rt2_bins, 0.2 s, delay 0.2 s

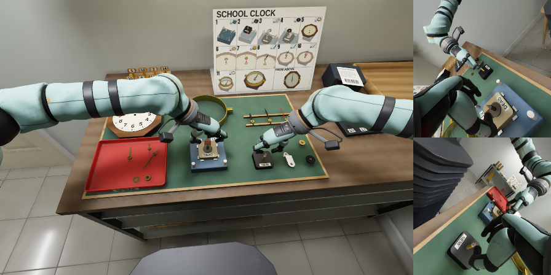R 407 -212 63, 0 1 -100, 0 100 1, 12, tips 14 22 91, 15 57 92, 5 36 62. L 438 -43 87, 0 0 -100, 0 100 0, 24, tips 13 -14 90, 14 -64 92, 5 -36 62. Base. Head -5 46. Camera 148 -8 521, 58 -6 -81, -8 -100 1

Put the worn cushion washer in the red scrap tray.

0 128 128 128 128 128 128 216 128 128 128 128 128 128 128 128 128 128 128 117 128 128 128 179 128 128 128 128 128 128 128 128 128 128 128 128 128 128
